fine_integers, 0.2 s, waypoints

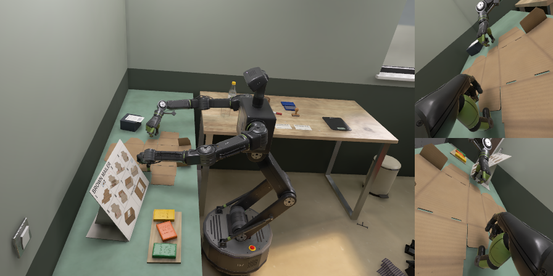R 641 -171 29, 8 19 -98, 38 90 21, 22, tips 16 21 106, 17 73 107, 6 43 74, -10 40 66, -21 39 60. L 646 169 30, 7 -20 -98, -34 91 -21, 22, tips 17 -21 106, 16 -73 108, 6 -44 74, -10 -41 66, -21 -40 59. Base. Camera 458 1694 1130, -8 -86 -50, -99 4 9
64074,-17076,2946,6171,30200,3163,2174,1638,2129,10640,1677,7273,10745,631,4333,7417,-1012,3992,6607,-2113,3940,5993,64587,16856,2971,-5516,30413,-3304,2215,1670,-2102,10616,1649,-7268,10786,596,-4365,7431,-969,-4069,6609,-2112,-3958,5946,0,0,0

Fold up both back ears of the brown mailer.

65934,-17535,2009,6649,30002,3190,2208,1644,2053,10590,1681,7259,10740,629,4338,7406,-1021,3986,6597,-2165,3951,5958,66675,17319,2026,-5988,30215,-3189,2261,1720,-2143,10648,1628,-7251,10778,657,-4389,7445,-971,-4070,6623,-2091,-3960,5948,2,8,0
